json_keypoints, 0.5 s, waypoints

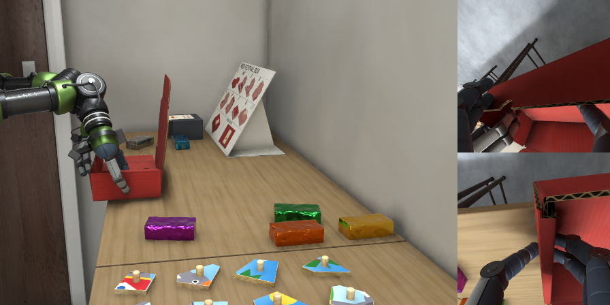R 481 -133 35, 34 -1 -94, 1 100 -1, 11, tips 0 1 144, 12 30 146, -12 28 146. L 427 8 39, 17 -51 -84, 66 70 -29, 109, tips 0 64 145, 12 -62 146, -12 -62 147. Base. Camera 526 -1176 394, 18 95 -26, 98 -19 0
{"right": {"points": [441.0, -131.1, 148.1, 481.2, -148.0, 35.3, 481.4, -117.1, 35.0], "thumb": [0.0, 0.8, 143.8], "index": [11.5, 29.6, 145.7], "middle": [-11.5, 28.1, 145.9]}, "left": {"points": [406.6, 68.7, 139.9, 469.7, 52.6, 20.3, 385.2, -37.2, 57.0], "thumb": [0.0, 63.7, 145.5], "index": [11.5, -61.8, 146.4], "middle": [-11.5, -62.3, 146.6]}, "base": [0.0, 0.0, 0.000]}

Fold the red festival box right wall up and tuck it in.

{"right": {"points": [442.0, -131.3, 152.6, 482.9, -141.8, 39.8, 483.0, -121.8, 39.8], "thumb": [0.0, 22.9, 129.5], "index": [11.5, 20.8, 143.7], "middle": [-11.5, 12.2, 140.9]}, "left": {"points": [407.9, 70.8, 126.6, 464.2, 50.4, 4.9, 383.4, -36.8, 47.8], "thumb": [0.0, 62.9, 145.7], "index": [11.5, -62.4, 147.0], "middle": [-11.5, -58.5, 146.5]}, "base": [0.0, -0.1, 0.000]}
